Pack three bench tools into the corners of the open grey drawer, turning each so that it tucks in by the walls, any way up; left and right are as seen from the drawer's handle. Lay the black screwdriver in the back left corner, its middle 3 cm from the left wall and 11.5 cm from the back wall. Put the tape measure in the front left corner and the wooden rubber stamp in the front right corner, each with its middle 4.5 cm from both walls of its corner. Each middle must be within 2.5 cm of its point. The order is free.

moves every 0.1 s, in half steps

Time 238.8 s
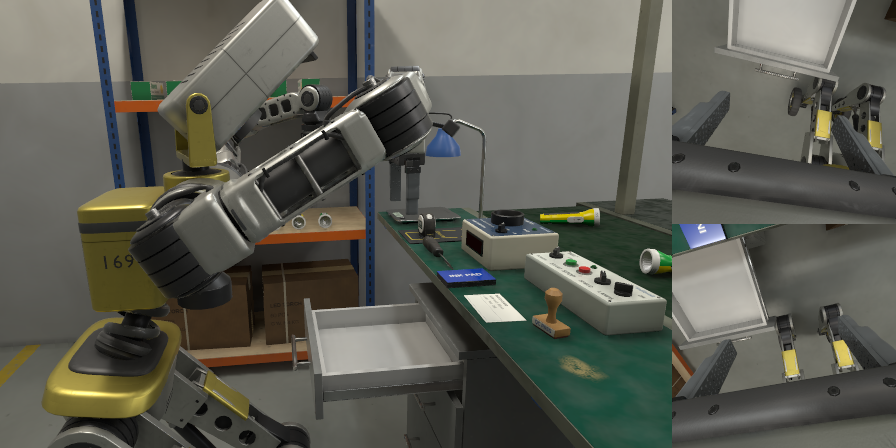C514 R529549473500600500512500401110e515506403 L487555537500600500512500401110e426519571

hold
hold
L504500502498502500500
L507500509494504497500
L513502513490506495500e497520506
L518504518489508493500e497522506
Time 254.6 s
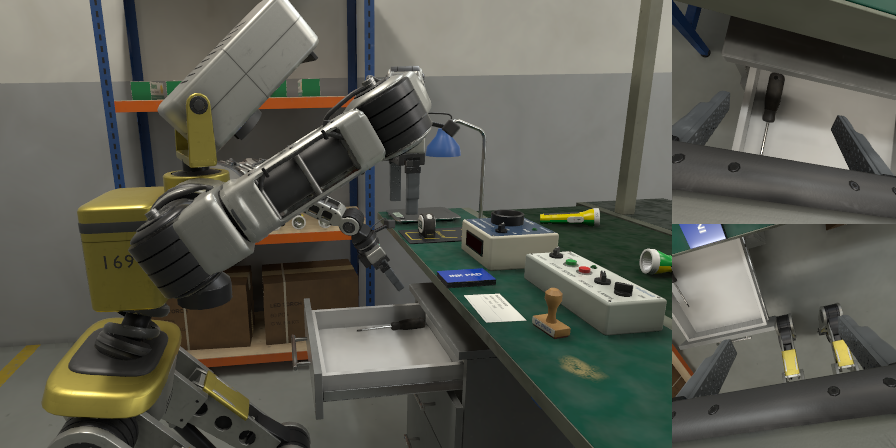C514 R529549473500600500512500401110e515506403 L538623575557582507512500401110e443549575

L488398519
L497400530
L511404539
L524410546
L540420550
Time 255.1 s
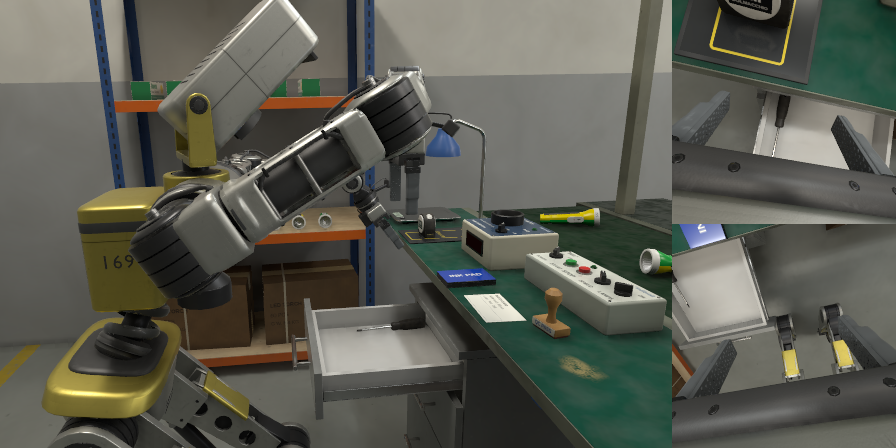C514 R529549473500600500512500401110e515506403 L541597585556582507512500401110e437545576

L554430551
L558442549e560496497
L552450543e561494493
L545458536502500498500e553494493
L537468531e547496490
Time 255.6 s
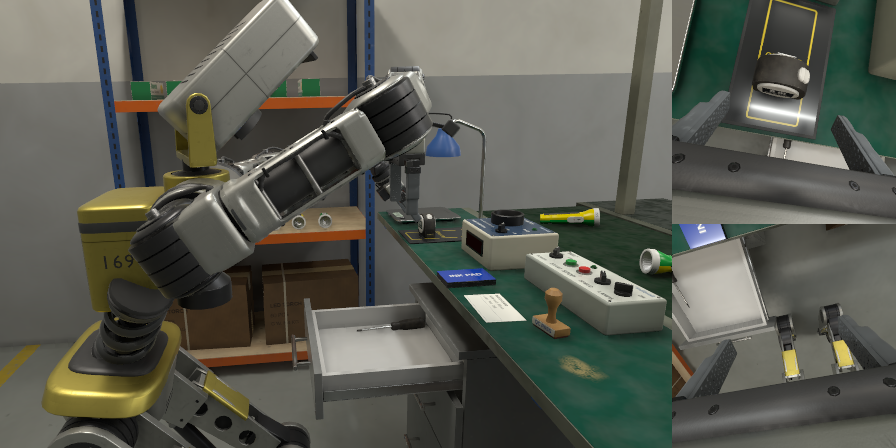C514 R529549473500600500512500401110e515506403 L555583597557582506512500401110e453544574

L524478520e533496495
Le512498497
L502498502
hold
hold
L506508499
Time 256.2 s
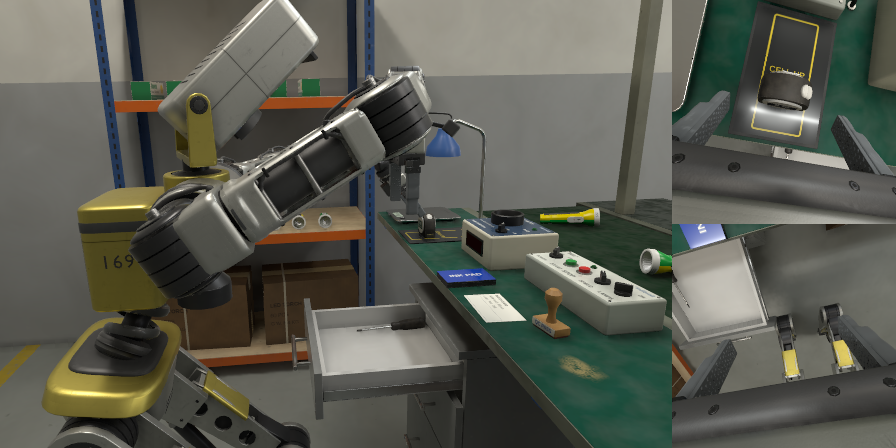C514 R529549473500600500512500401110e515506403 L557581599557582507512500401110e457543574

L516522497
L526534498
L530542501
L528542501
L524538502
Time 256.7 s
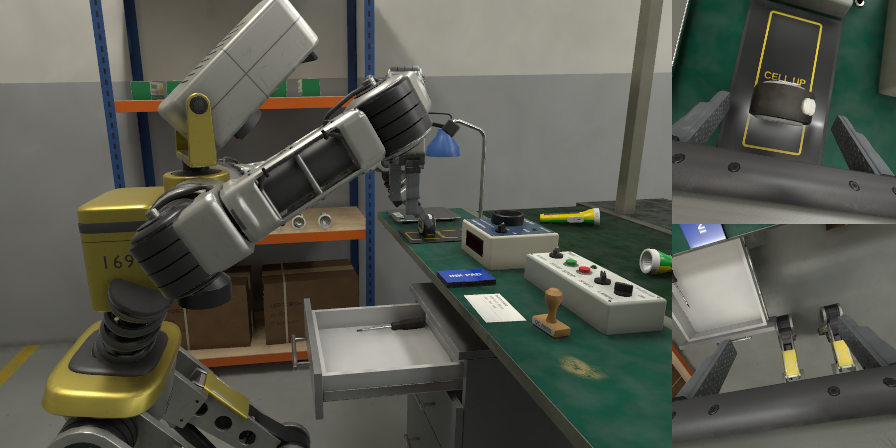C514 R529549473500600500512500401110e515506403 L563590598557582507512500401110e464546571

L520528502
L516522501
L510512501
hold
L500500500
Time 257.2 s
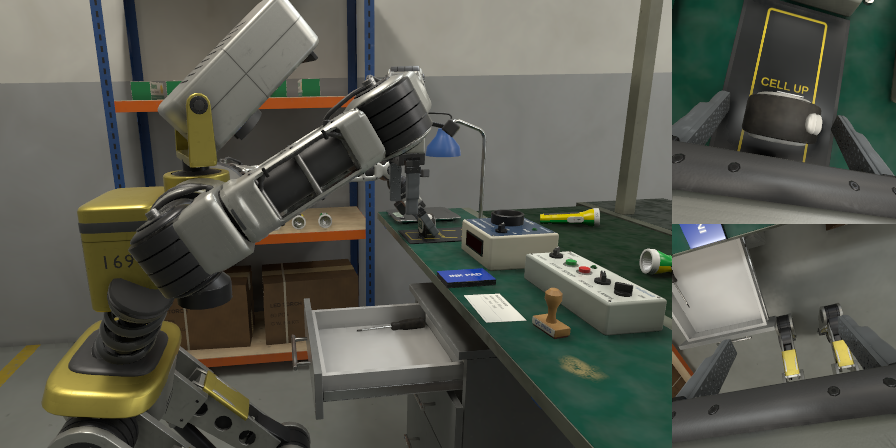C514 R529549473500600500512500401110e515506403 L567595599557582507512500401110e468548570

L500500500500500500460
L500500500500500500460
L500500500500500500460
L500500498500500500460
L500500500500500500490
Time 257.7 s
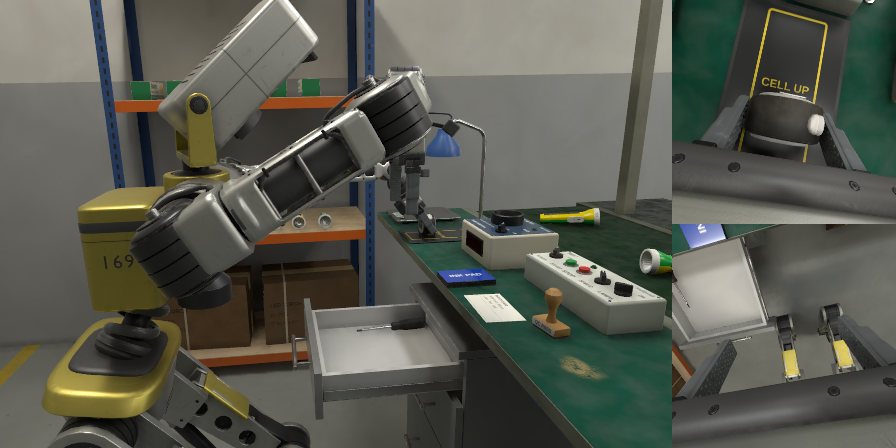C514 R529549473500600500512500401110e515506403 L567595599557582507512500401072e468548570

L500500500498500500490
L500500500500500500490
hold
hold
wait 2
L500486500500498500500
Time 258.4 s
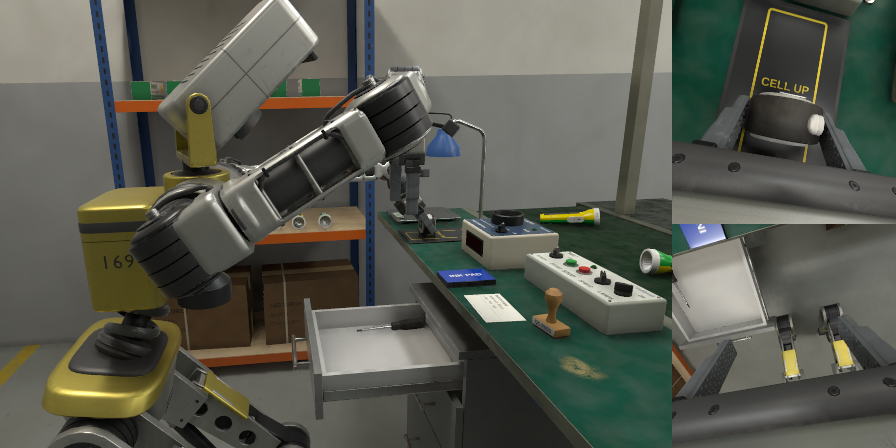C514 R529549473500600500512500401110e515506403 L567595599557582507512500401072e468548570

L498470498500492500500
L487452485498480498500
L473444469500470498500
L456450454500466500500e448476519
L445464441498464500500e446482515
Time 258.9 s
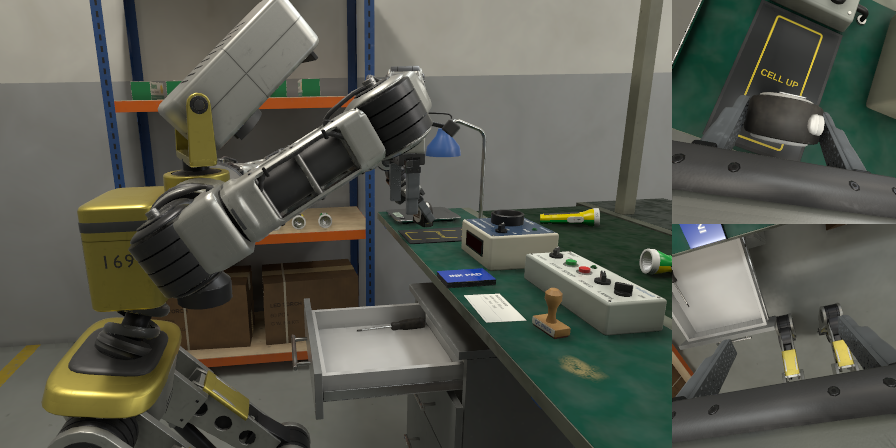C514 R529549473500600500512500401110e515506403 L561584593554582518532500405072e460544573

L435486436498462500500e449492511
L429508435500462500500e455502510
L427530439500462500500e461504507
L425548445498462500500
L426564457498462502500
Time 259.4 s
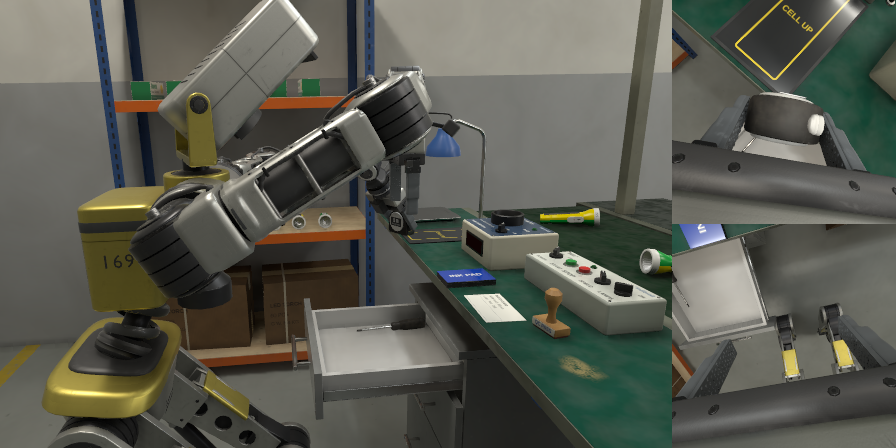C514 R529549473500600500512500401110e515506403 L542588576545581536563500422072e448544575

L428576469498462502500
L433584482498462502500
L437588488500462500500
L440590495500462500500
L442590497500464500500
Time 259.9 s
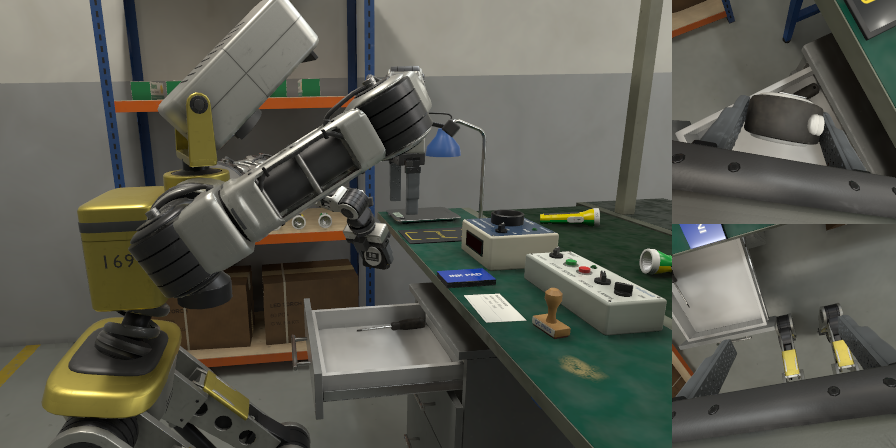C514 R529549473500600500512500401110e515506403 L524611571529582549586500449072e446547575

L442590499498462500500
L442592501498462500500
L444592503500462500500e525522494
L446590503500462500500e529522493
L449586504500464500500
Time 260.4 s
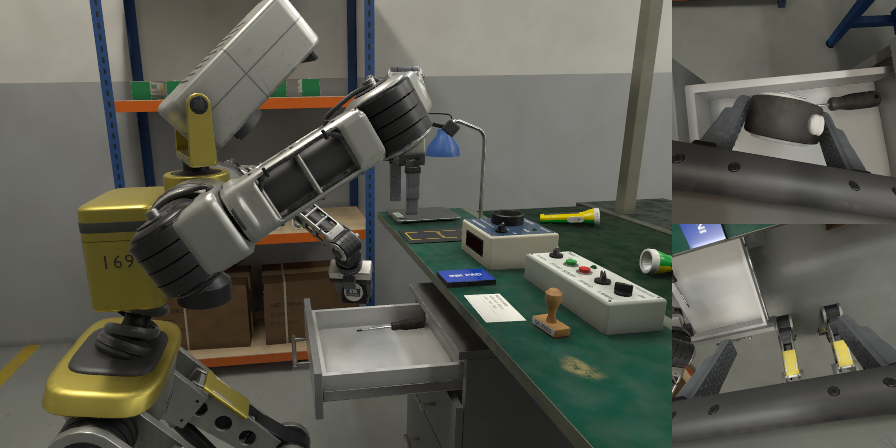C514 R529549473500600500512500401110e515506403 L509636572510582556598500483072e451554574

L451582504500468502500
L459570504500472500500
L466558503500476500500
L472548501500480500500
L478538502498484500500
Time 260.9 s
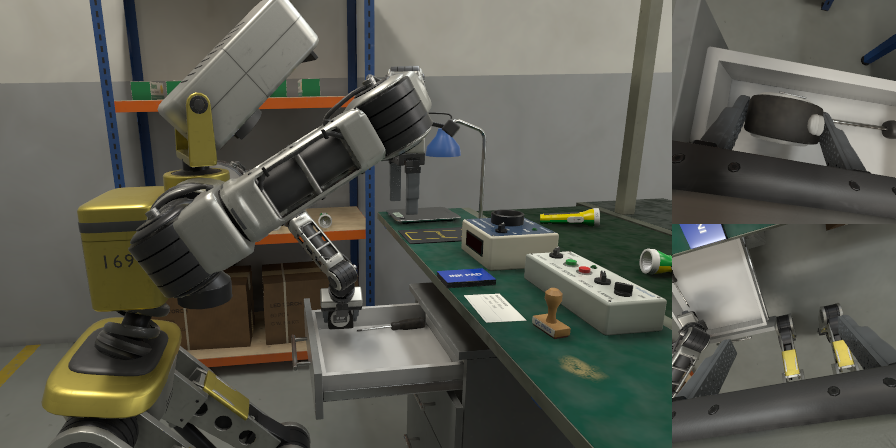C514 R529549473500600500512500401110e515506403 L498655573495582557600500508072e456562571

L486522501498490500500
hold
hold
hold
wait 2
L500502502502500500500
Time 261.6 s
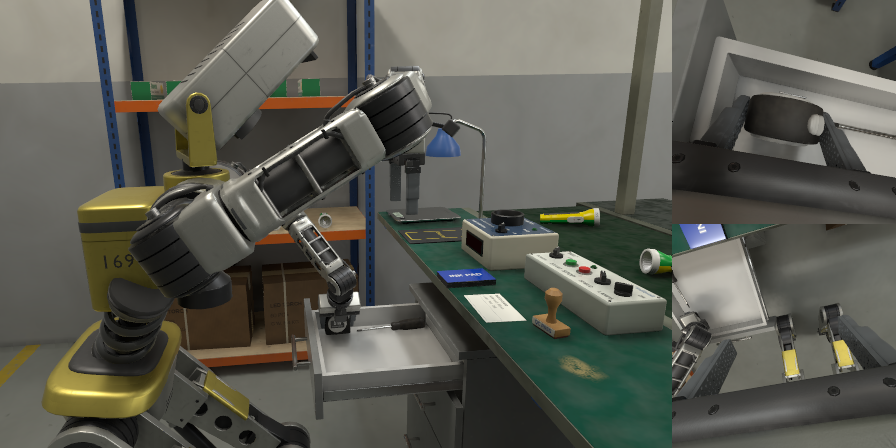C514 R529549473500600500512500401110e515506403 L496658573493582556599500513072e456563571

L500506502
L500510500
L500510500
L500508500
L500508500
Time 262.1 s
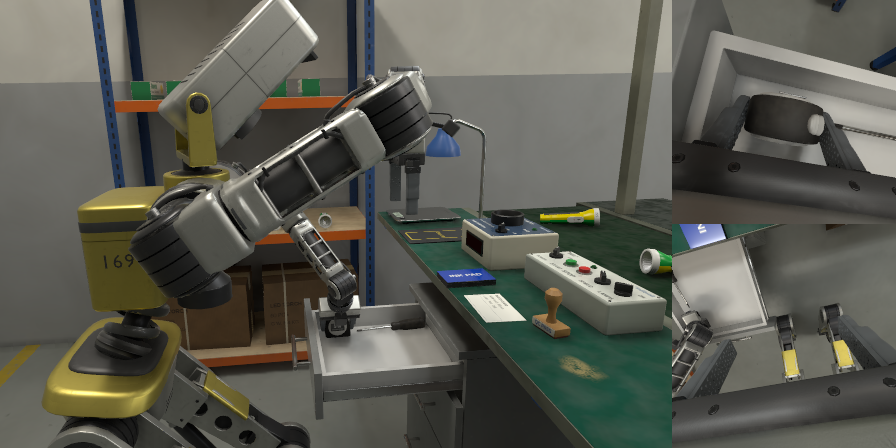C514 R529549473500600500512500401110e515506403 L496661573493582557599500513072e457564570

L500508500
L500498500
hold
L500498500
hold
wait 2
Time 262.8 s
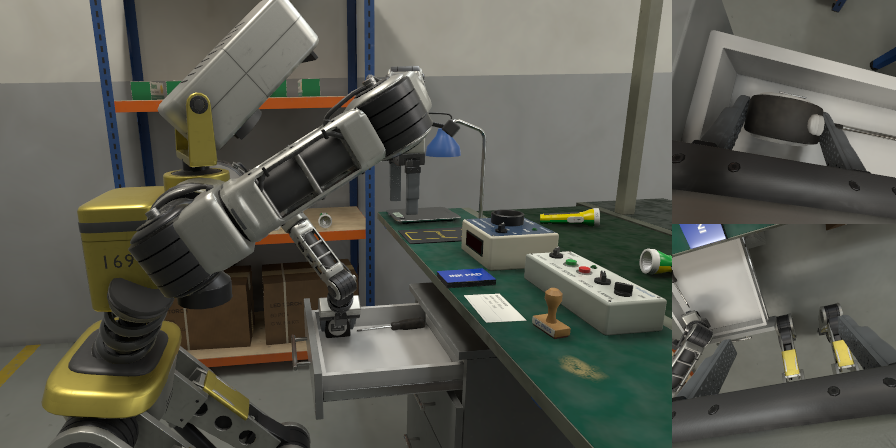C514 R529549473500600500512500401110e515506403 L496661573493582557599500513072e457565570

R521510490500500496461 L500500500502500500510
R546520478501500494500 L500496498
R569530466501500492500 L501476492
R584536461501500490500 L503450486
R592538456501500490500 L506426482
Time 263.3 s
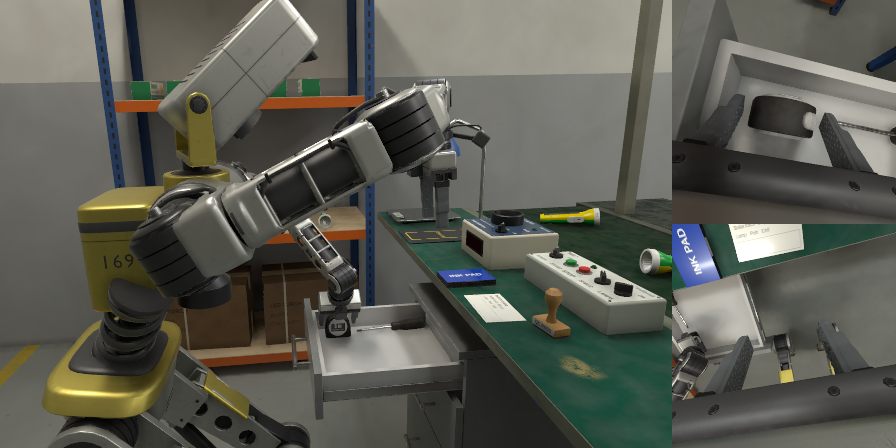C514 R546556466507600501512500401071e518510398 L497653571493582557599500512082e456562571

R594540456501500492500 L507410487
R594540458501500494500 L504402504
R592540456501500492500 L498404524500500500520
R592540456503500488500 L493414534
R590540458501500486500 L493424534
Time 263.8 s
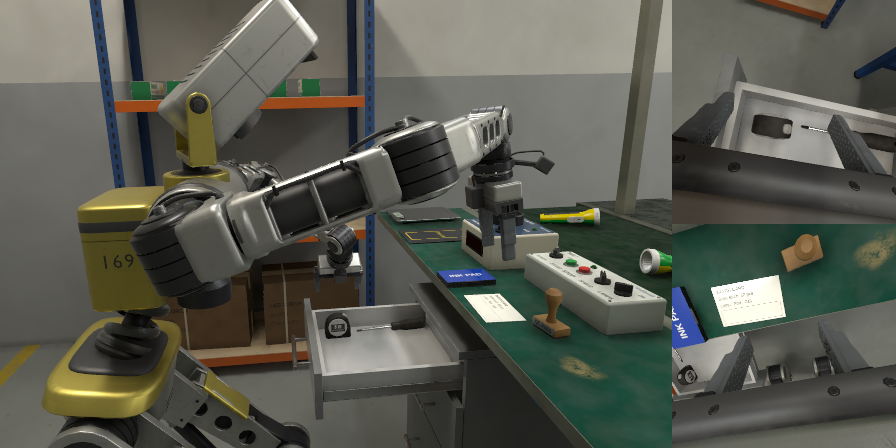C514 R571568454515599502512500401071e522519394 L497628575493582557599500512102e445552575

R582536461501500484500 L493438530
R571530466501500486500 L494454524
R559524471501500488500 L497474514
R546520480501500490500 L499492506
R527510488
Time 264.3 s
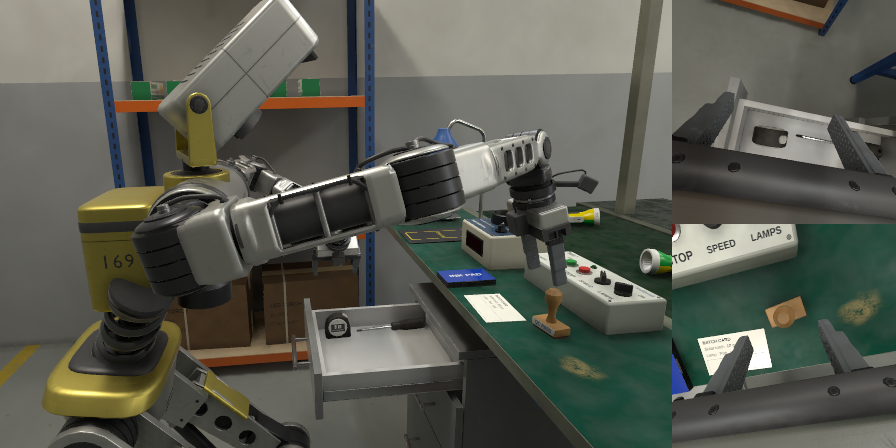C514 R588575446525597503512500401071e524525392 L496620579493582557599500512102e439547576

hold
hold
hold
R506522503
R512544503
R514554503
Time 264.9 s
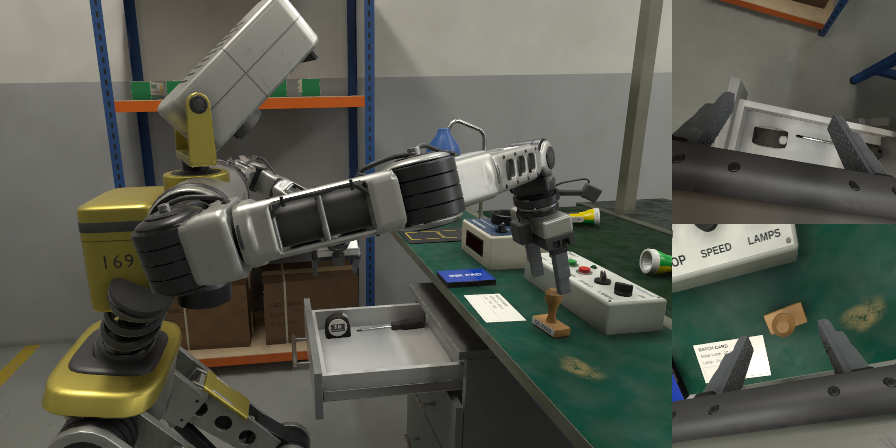C514 R590580446525597503512500401071e525528394 L496620579493582557599500512102e439547576

R514550501500500498500
R512542501
R508532501
R504516500
hold
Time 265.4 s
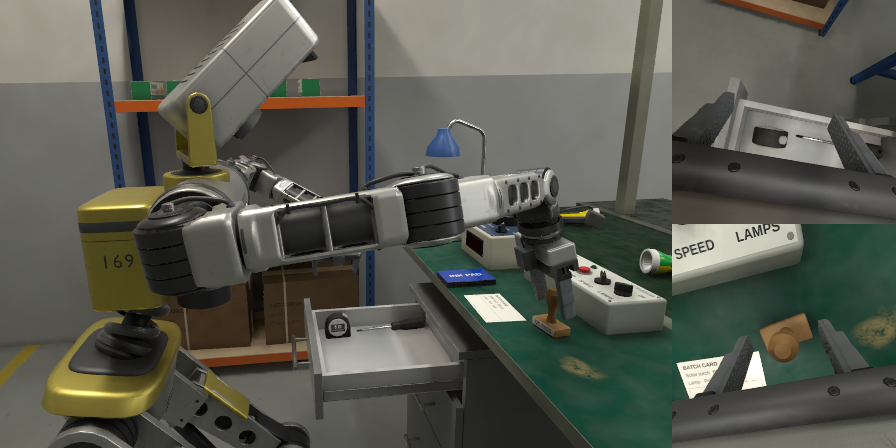C514 R592589446526597503512500401071e526533395 L496620579493582557599500512102e439547576

hold
R500498500500500500460
R500498500500500500460
R500500500500500500460
R500500502500500500469
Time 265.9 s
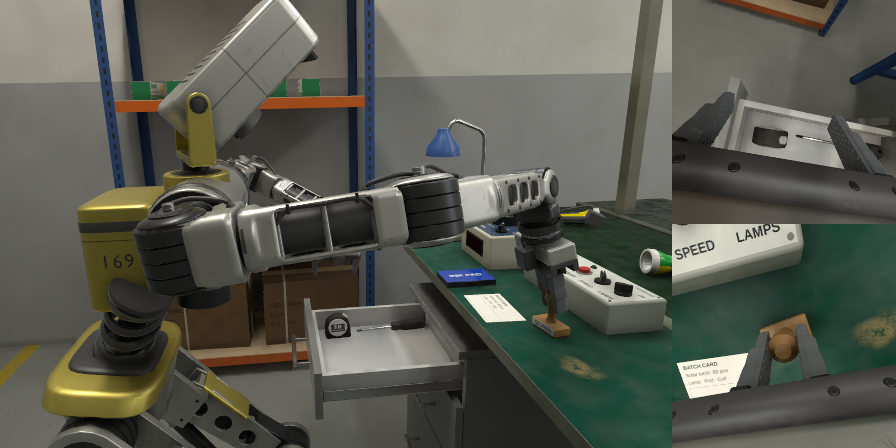C514 R592589446526596503512500401027e526533395 L496620579493582557599500512102e439547576

hold
hold
hold
R496486504
R489472513500496500500e496478502
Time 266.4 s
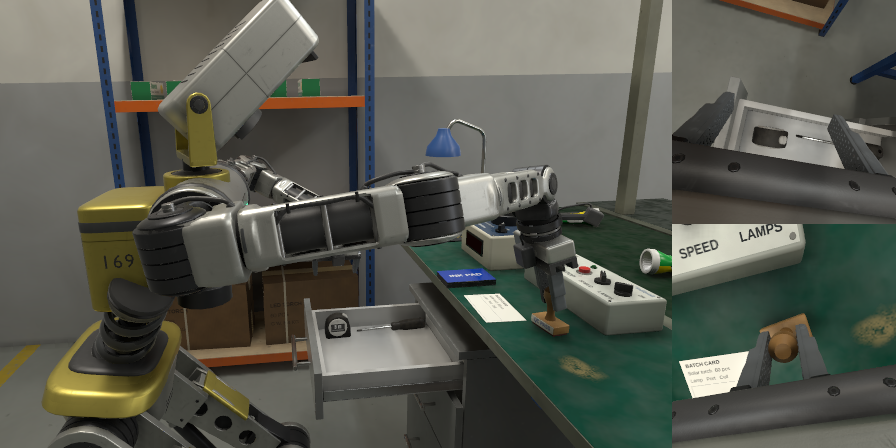C514 R592587447526596503512500401026e525533395 L496620579493582557599500512102e439547576

R469468537500492500500
R446474561500488500500
R435480576500484500500
R431484580502482500500
R428488582500482502500
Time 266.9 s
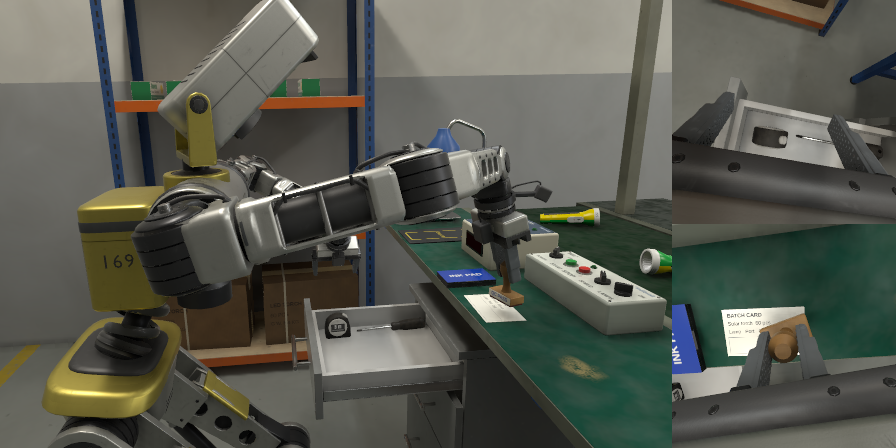C514 R576581465526596507526500403026e524527399 L496620579493582557599500512102e439547576

R429490580500482500500
R427492580500482500500
R427496580500480500500
R425502580500476500500
R423508577502474500500
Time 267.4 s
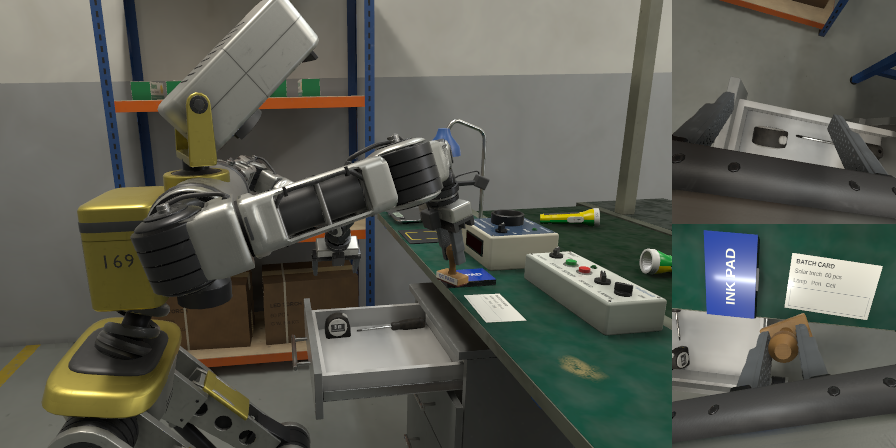C514 R555581487524596511545499410026e521525411 L496620579493582557599500512102e439547576

R423520571502472502500
R424534567500470502500
R426546564500468500500
R428556560500468500500
R433566550502468500500e489526537
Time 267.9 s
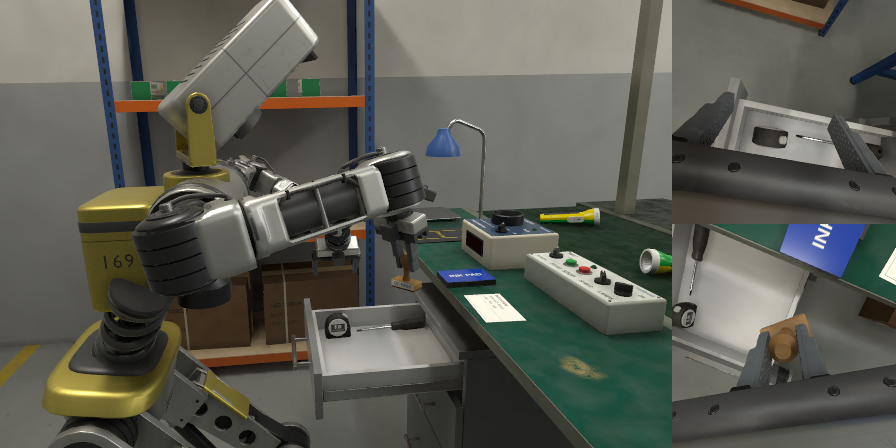C514 R535592505519597518568500427026e518530423 L496620579493582557599500512102e439547576

R436576540502468500500e491534531
R439584531500466500500
R442588523500464500500
R444590515500464500500
R445592511500464500500
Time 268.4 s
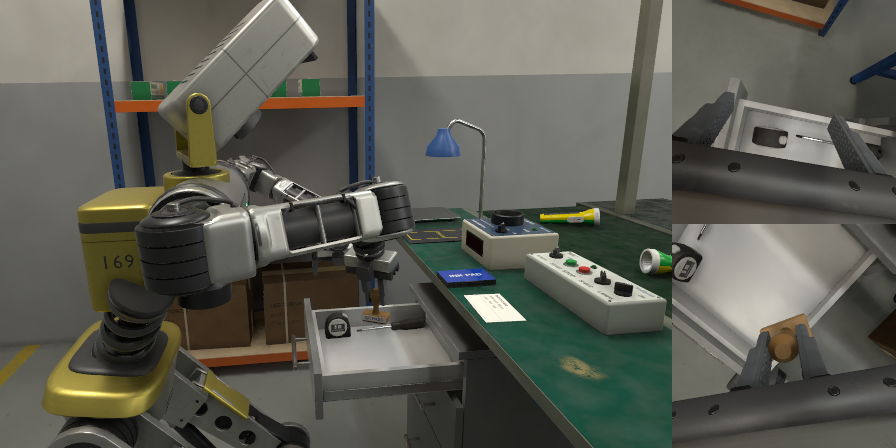C514 R519616511512597523589500454026e516541429 L496620579493582557599500512102e439548576

R445594507500464500500
R449594505500464500500e489564507
R451590504502466500500e488572505
R456584502500468500500e482576500
R464570499500472500500e482566500
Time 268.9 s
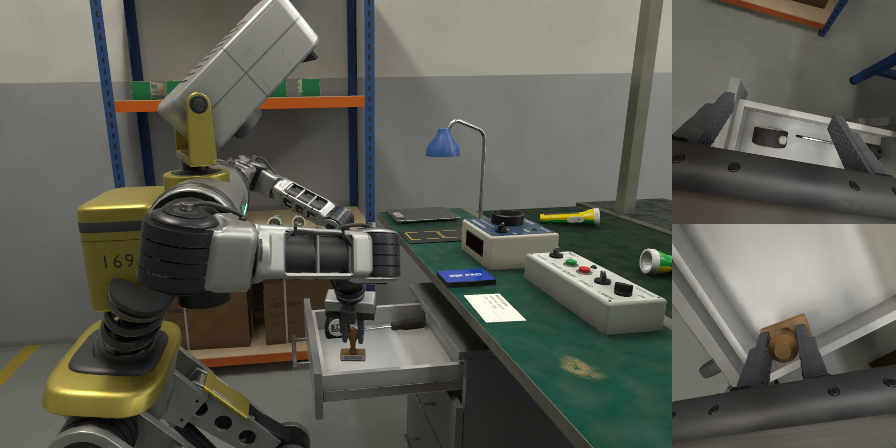C514 R505641513504596526599500484026e512560432 L496620579493582557599500512102e439547576

R468560499500478500500e484546499
R474550500500482500500e484536503
R480540498500484500500e486532503
R490522499e492518499
R496506500
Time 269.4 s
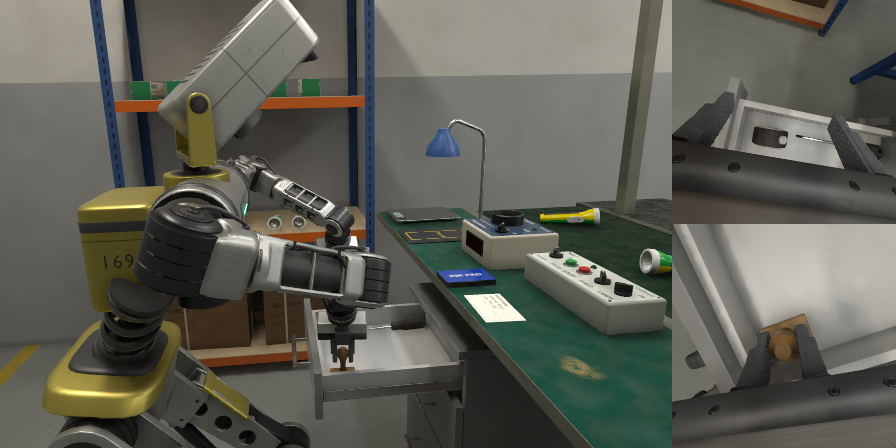C514 R500651512501596527600500498026e508570432 L496620579493582557599500512102e439547576

R500500500500500500500
hold
hold
hold
Re498512496
Re497520490
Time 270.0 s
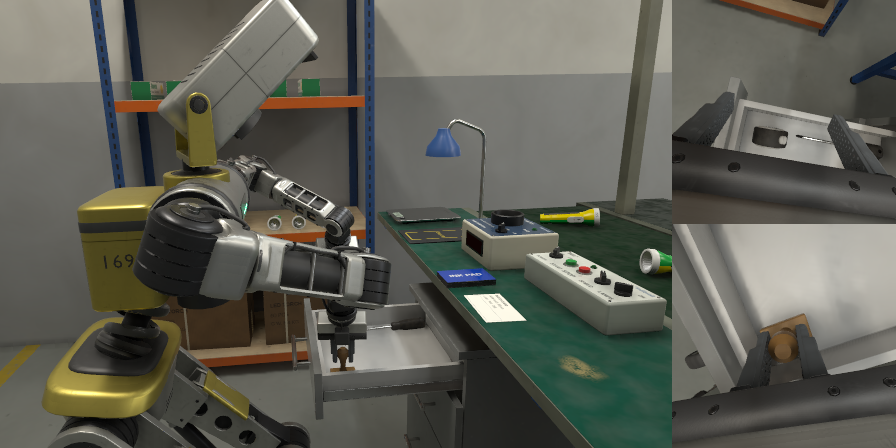C514 R500651512501596527600500498026e508571432 L496620579493582557599500512102e439547576

R500500500e493526489
R500502500e493524491
R500508498e492520495
R500510498500498498500e496512498
R498510498
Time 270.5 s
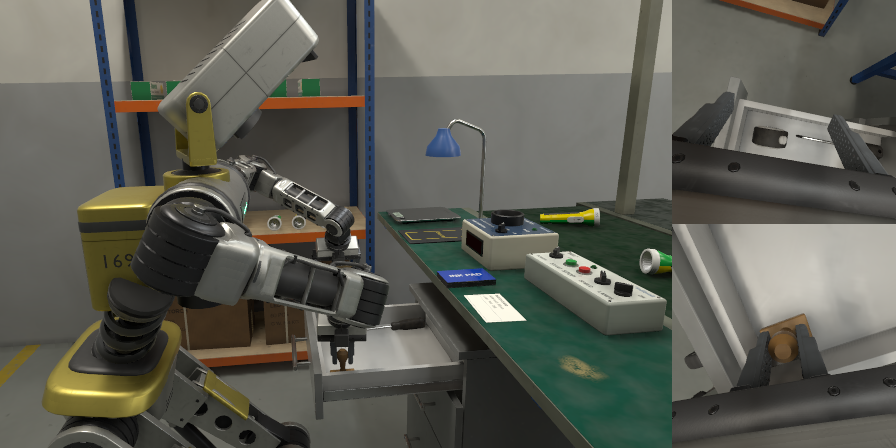C514 R500652512501596527600500498026e506576430 L496620579493582557599500512102e439547576

R500510500
R500510500
R498510500
R498510500
R500500500
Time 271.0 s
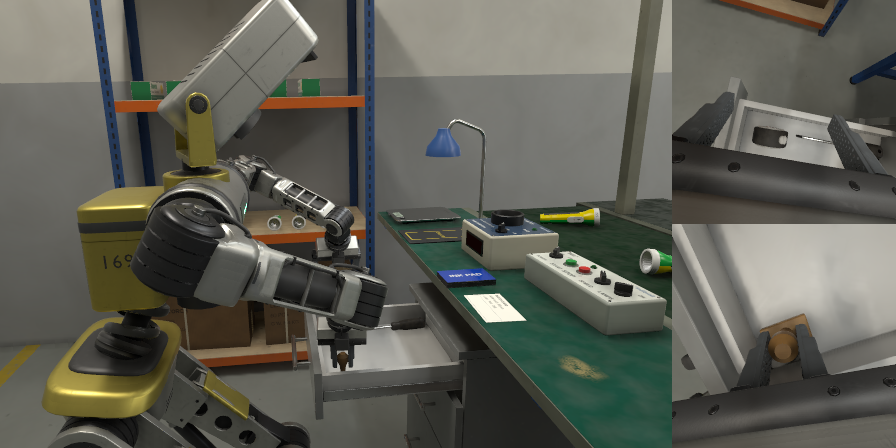C514 R500654512501596527600499499026e506577430 L496620579493582557599500512102e439547576

hold
hold
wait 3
R500500500500500500510
hold
hold
